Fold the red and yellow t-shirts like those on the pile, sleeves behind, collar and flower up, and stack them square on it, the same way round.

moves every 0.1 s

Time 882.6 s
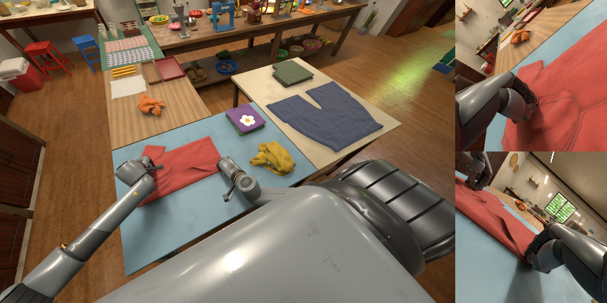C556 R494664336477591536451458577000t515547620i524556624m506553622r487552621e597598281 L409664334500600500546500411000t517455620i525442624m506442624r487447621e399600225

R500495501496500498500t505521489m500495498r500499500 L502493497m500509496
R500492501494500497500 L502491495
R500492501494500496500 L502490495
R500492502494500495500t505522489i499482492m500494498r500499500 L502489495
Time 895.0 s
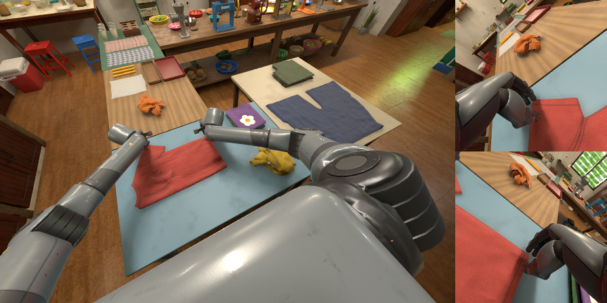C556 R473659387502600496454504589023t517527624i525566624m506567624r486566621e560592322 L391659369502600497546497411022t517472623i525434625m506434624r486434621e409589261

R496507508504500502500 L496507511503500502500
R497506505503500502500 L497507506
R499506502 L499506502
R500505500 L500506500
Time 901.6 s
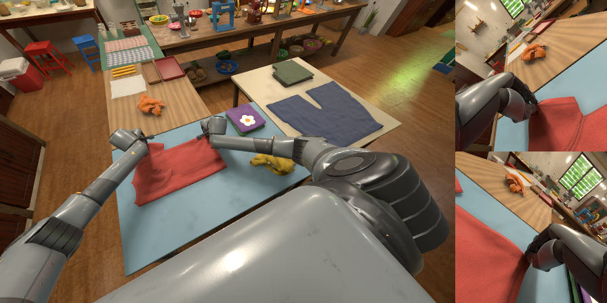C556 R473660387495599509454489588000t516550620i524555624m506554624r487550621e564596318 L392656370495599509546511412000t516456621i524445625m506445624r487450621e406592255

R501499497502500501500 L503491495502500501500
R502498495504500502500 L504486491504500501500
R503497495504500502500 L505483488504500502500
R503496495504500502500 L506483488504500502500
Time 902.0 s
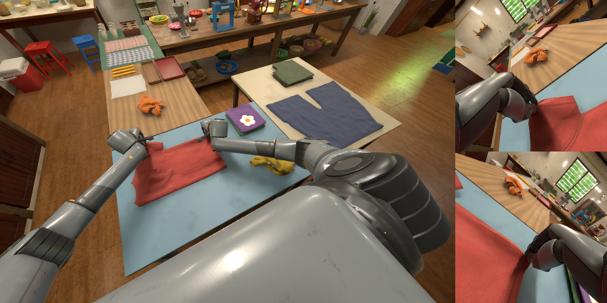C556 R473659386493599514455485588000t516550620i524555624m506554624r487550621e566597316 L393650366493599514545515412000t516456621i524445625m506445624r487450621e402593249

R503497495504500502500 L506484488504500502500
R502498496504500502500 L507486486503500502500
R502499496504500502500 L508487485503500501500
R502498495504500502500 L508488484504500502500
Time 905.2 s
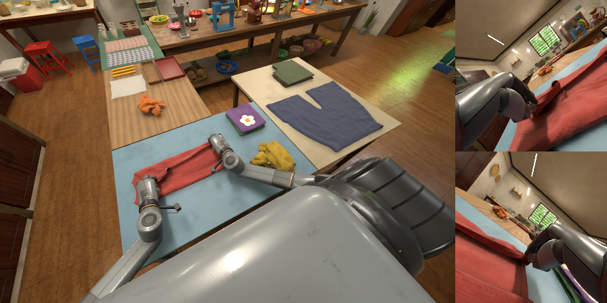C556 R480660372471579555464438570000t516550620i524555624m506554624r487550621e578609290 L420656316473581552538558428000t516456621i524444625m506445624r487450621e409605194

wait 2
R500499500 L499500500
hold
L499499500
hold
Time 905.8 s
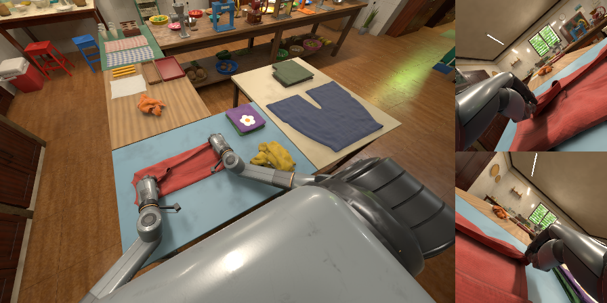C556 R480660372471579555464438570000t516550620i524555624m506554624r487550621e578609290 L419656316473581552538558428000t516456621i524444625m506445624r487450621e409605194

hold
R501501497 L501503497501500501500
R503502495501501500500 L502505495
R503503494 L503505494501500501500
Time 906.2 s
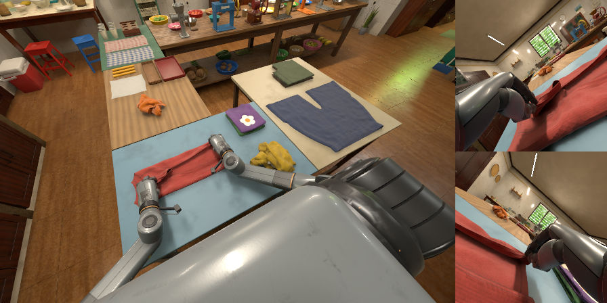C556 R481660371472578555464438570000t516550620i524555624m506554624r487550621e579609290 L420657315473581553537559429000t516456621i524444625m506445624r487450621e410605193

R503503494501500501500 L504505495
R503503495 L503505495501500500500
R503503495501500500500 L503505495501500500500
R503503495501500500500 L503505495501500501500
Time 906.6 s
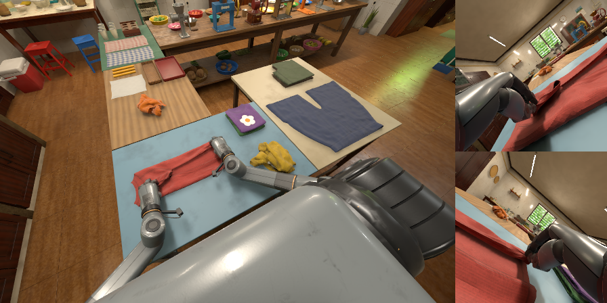C556 R482662368471577556465437569000t516550620i524555624m506554624r487550621e580609288 L421659312472580554537560429000t516456621i524444625m506445624r487450621e410605192

R502503495501500501500 L502504495
R502502496 L501502497501500500500
L500501499
R500500500
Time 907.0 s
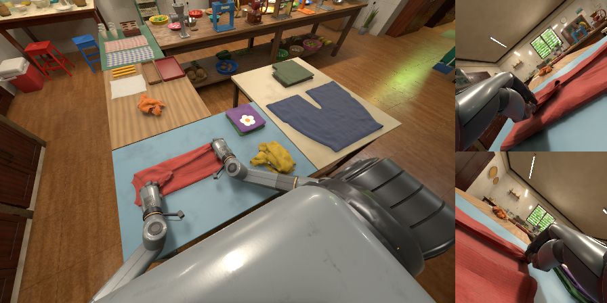C556 R483662367470577557465436568000t516550620i524555624m506554624r487550621e580609288 L422660311472579555537562430000t516456621i524444625m506445624r487450621e411605192

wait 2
Rt504513494i499487495m500495498r500502500 Lt504482492i499515494m500506497r500498500
R500499499t502498500i500496498m500500499r499506500 L500499499t502497499i500505498m500501499r499494500
R500498499t501486503i500504500m500505501r499507500 L501499499t501509502i500496499m500495500r499493500
Rt501486503i500503500m500504501r499506500 L501499499t501509503i500497500m500496501r499493500
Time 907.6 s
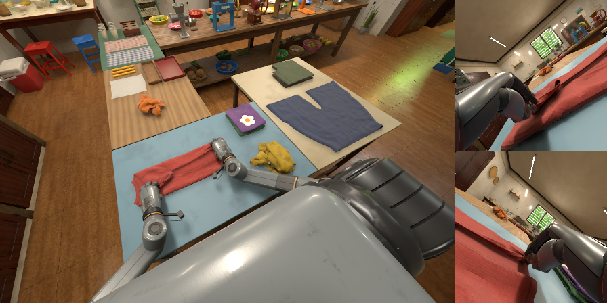C556 R483662367470577557465436568000t516546621i524555624m506555623r487555621e581608288 L422660311472579555536562430000t516457621i524444624m506445624r487446621e411605191

R501499499t501486503i501506501m500507501r499507500 L501499499t501515502i501492500m500492501r499492500
R501499499t500493502i500504501m500503501r500504500 L500499499t500507501i500496501m500497501r500495500
Rt500494500i501506500m500506500r499506500 L500499499t500507500i501494500m500494500r499493500
R501498499t500498500i500502500m500502500r500503500 L501498499t500501500i500498500m500498500r500497500
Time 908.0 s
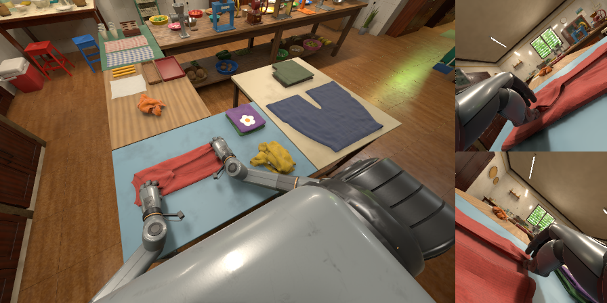C556 R483662366470577557465436568012t517532624i525561625m506561625r486561621e581608287 L422660310472579555536562430015t517469624i525438625m506438625r486438621e411605191

R502494495498500498500t500496500i500504500m500504500r500504500 L502495495497500499500t500503500i500496500m500496500r500496500
R504491492495500497500i500502500m500502500 L503492491495500497500i500498500m500498500
R505489491494500497500t500496500i500503500m500503500r500503500 L504490490494500497500t500503500i500497500m500497500r500497500
R505489491494500497500t500498500 L505489490494500497500e495493492
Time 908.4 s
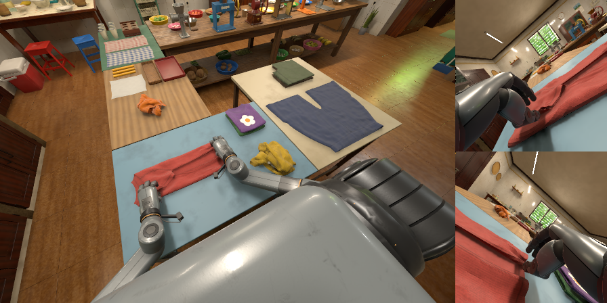C556 R485658364473581552463441572020t517529624i525565625m506565625r486565621e584608284 L423657307474583550538556426022t517472624i525434625m506434625r486434621e410603188

R505489491494500497500t500497500i500503500m500503500r500503500 L504489490494500497500t500503500i500498500m500498500r500498500
R504489491494500497500 L504490490494500497500i500498500m500498500r500498500
R504490491494500497500t500497500i500503500m500503500r500503500 L504490490494500497500t500502500i500498500m500498500r500498500
R504491491495500497500 L504491491494500497500
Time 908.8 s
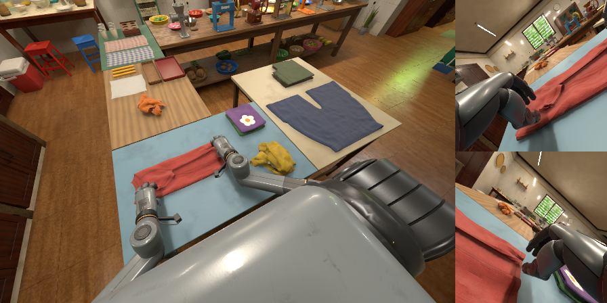C556 R487654359477587544460450577025t517526624i525568625m506568625r486568621e588605284 L426652302479588542541547422027t517475624i525432625m506432625r485431621e409600184

R503494495497500498500 L502494494
L501498498
hold
hold
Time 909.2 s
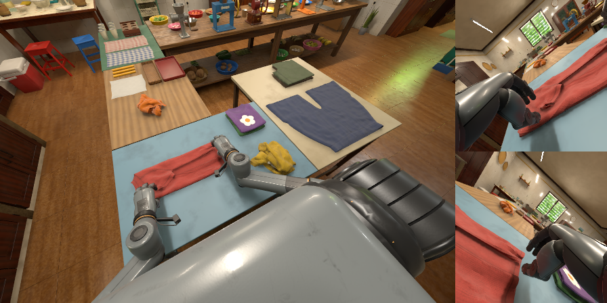C556 R488652358478588542459453578028t517525624i526569625m506569625r485569621e589604284 L426651301480590539541544420028t517475624i526431625m506431625r485431621e408599183

R492498493499496498500 L494499504498504500500
R483497487497492497500 L489498507497509500500
R480497485497490496500 L487497507496511500500
R480497485497489496500 L487497507496510499500
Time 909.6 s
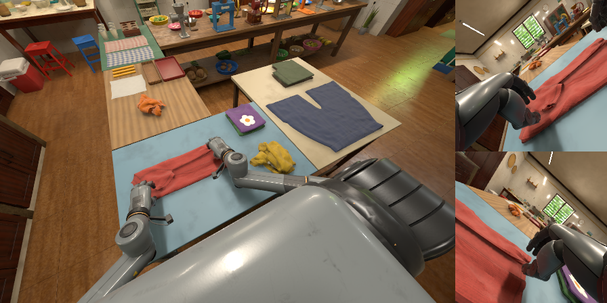C556 R482651353478590537450457575028t517525624i526569625m506569625r485569621e588604288 L423651303484592537532540414028t517475624i526431625m506431625r485431621e402595185

R481497485497490497500e497494518 L488497508496510499500
R481497485497490497500 L489498507496510500500
R481497485497490496500 L488498507496510500500
R481496485497490496500 L487498508496510500500
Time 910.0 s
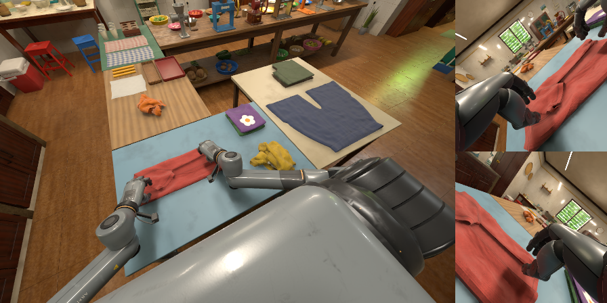C556 R473650346478593530436463568028t517525624i526569625m506569625r485569621e586602295 L417649306490594533519535408028t517475624i526431625m506431625r485431621e394588188

R481497485496490497500 L487497508496510500500
R480497485496490497500i500499500m500499500r500499500 L488497507495510499500i500501500
R480496485497490496500 L488498507495510499500
R481496485497490496500 L488498508496510500500
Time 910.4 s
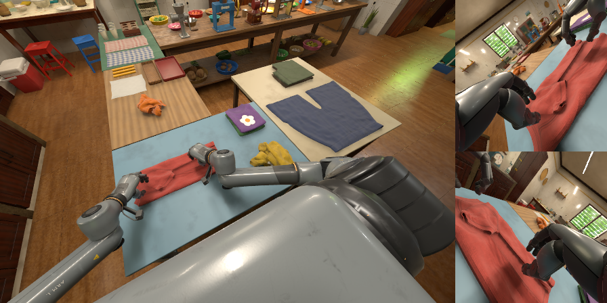C556 R465649339479595522425470559027t517525624i525568625m506569625r485569621e582600303 L412648309495596528505528404028t517475624i525432625m506431625r485431621e386579194

R481497485497490497500 L488498508496510500500
R480497485497490497500e486492520 L488497507496510499500
R480497485497490497500e484491521 L488497507496510499500
R481497486496490496500t500501500e484493519 L488498508496510500500t500499500m500501500r500501500
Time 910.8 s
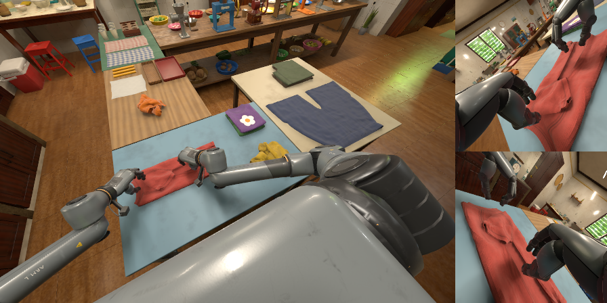C556 R456648332481597515415477548027t517525624i525568625m506568625r485569621e576597311 L407648313500597522490522403028t517475624i525432625m506431625r485431621e381569201

R481497485496489496500e482494517 L488498508496510500500
R480496485497489497500e481493517 L488498507495510500500
R480496485497490497500 L488497507495510500500
R481497485497490496500 L488498508496511500500
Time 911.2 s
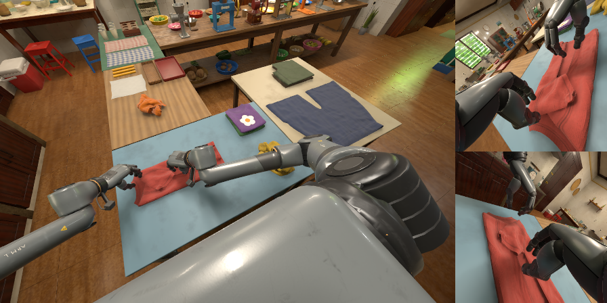C556 R448647325485599507407484534026t517525624i525568625m506568625r485569621e567594318 L402647316503599515475516404026t517474624i525432625m506432625r486432621e376557212

R480501485498489497500 L490501508497511500500
R478504485499488498500 L493504507498512501500
R477506485500488498500 L494506506498513501500
R477506486500488498500 L494506506498513502500
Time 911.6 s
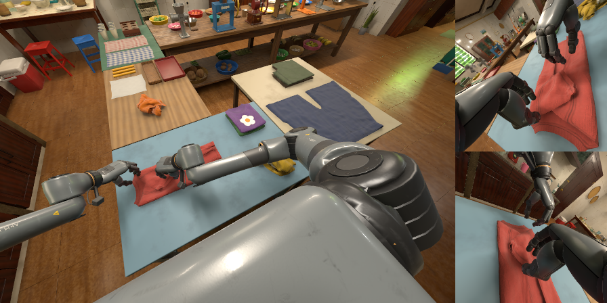C556 R438648318489599503402488517026t517525624i525568625m506568625r485569621e556592323 L398648319505599511457512410026t517474624i525432625m506432625r486432621e376546226

R478506485500487498500 L494506506498512502500
R478505485500487498500 L494507506497512501500
R478505485500487498500 L494507506498513501500
R478506485500488498500 L494506506498513502500
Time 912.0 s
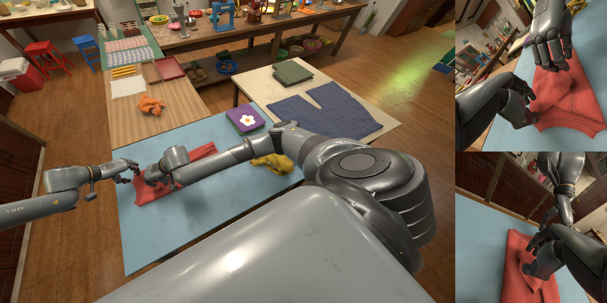C556 R428651312492600501400492497026t517525624i525568625m506568625r485569621e544589326 L395651322504600508441509420026t517474624i525432625m506432625r486432621e378543238

R477506484500488498500e468488505 L494506506498512502500
R478505484500487498500 L495506507498512502500e506508519
R478505485500487498500 L495506507498513502500e506513516
R478506485500488498500 L494506506498513501500e507514516
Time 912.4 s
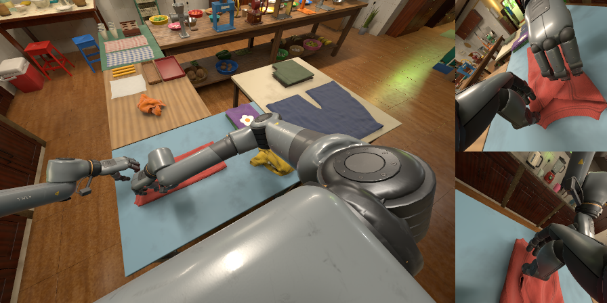C556 R418653305495600500403495478026t517525624i525568625m506568625r485569621e529583328 L393653325502600504426504433026t517474624i525432625m506432625r486432621e381545247

R477506485501488498500 L494506507498512501500e508514515
R478506484500487497500 L495507507498512501500e509517515
R478506484500487497500 L495507506498513502500e509519513
R479505486500488498500 L494506506499512502500e509518511
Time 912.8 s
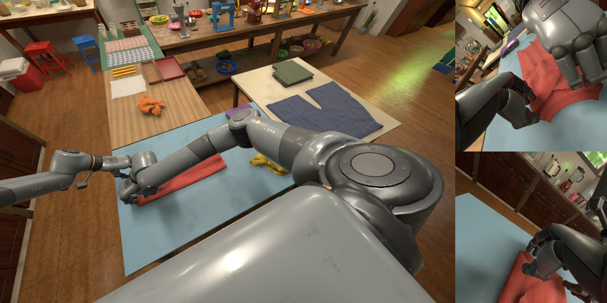C556 R409657298499600500409499460026t517525624i525568625m506568625r485569621e513578324 L390656328501600501414501449026t517474624i525432625m506432625r486432621e385553254

R488503491500493499500 L497504503499507501500e506512507
R496500496
L501499500
R501499500
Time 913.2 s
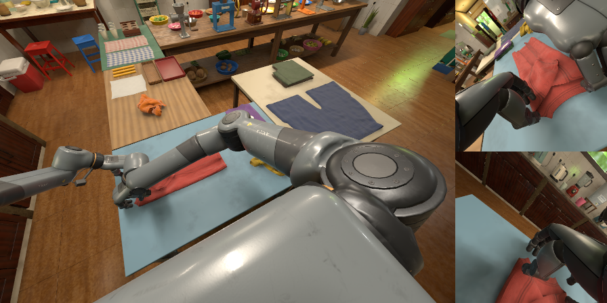C556 R405657296500600500411500454026t517525624i525568625m506568625r485569621e508577322 L389657328500600500411500454026t517474624i525432625m506432625r486432621e387556255

hold
hold
R501506501 L500506501
R502512501 L502511501
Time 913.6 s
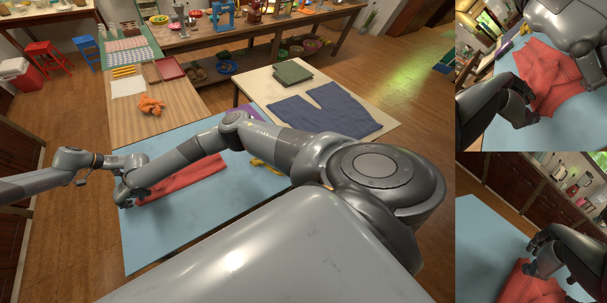C556 R405658296500600500411500454026t517525624i525568625m506568625r485569621e508577322 L389659329500600500411500454026t517474624i525432625m506432625r486432621e387557256

R502514501 L503514501
R502513502 L502514501
R502510502 L500510500
R500506500 L500506499
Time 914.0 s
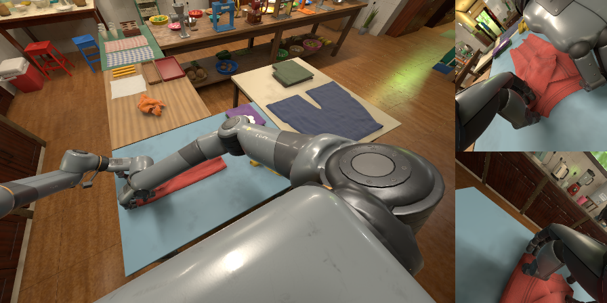C556 R406664296500600500411500454026t517525624i525568625m506568625r485569621e508580320 L390664329500600500411500454026t517474624i525432625m506432625r486432621e389562257

R500505500 L500505499
R500504500 L500506499
R500503500
Lm500499501
